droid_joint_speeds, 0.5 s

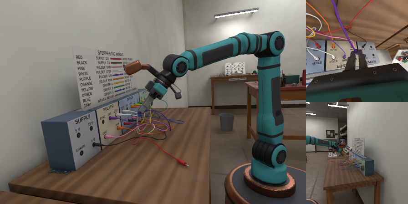R joints -58 -2 103 -13 36 19, 468 602 151, 47 51 -72, -73 69 1, 10. Camera 3 1161 310, 58 -80 -18, -81 -57 -9

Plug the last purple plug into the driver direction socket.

[0.33, -0.03, 0.13, -0.49, -0.01, 0.67, 1.00]
